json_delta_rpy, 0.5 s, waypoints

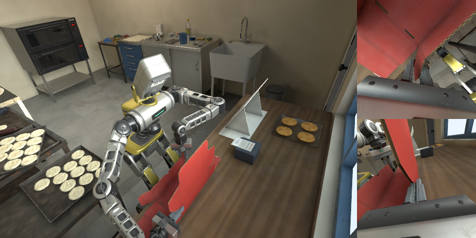R 470 -306 70, -2 99 -14, 100 2 0, 3. L 287 -36 42, 5 -1 -100, -86 -51 -4, 16. Base. Camera 798 -638 865, -53 62 -57, 79 60 -9

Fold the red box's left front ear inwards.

{"right": {"position": {"x": 0.6, "y": 0.2, "z": -1.0}, "rotation": {"roll": 0.0, "pitch": 0.1, "yaw": -0.1}, "grip": 0.00}, "left": {"position": {"x": -0.8, "y": 9.7, "z": -0.4}, "rotation": {"roll": 0.2, "pitch": 0.2, "yaw": 1.0}, "grip": 0.00}}
